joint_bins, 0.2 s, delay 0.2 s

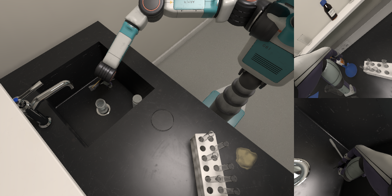R joints 95 55 -123 67 81 -77 113, 516 -518 66, -14 20 -97, -18 -97 -18, 0, tips 15 38 121, 24 56 121, 6 49 122, -8 28 67, -17 31 59. L joints 95 38 -45 101 63 -113 46, 559 180 502, 0 0 -100, -100 0 0, 93, tips 15 10 122, 21 -103 119, 4 -105 123, -13 -106 119, -28 -102 98. Torso joints 327. Camera 760 -22 898, -35 -32 -88, -70 71 2

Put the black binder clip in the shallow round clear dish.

140 130 129 150 120 115 135 0 128 128 128 128 128 128 128 128 128 128 128 128 128 128 128 128 128 128 128 128 128 128 255 128 128 128 128 128 128 128 128 128 128 128 128 128 128 128 128
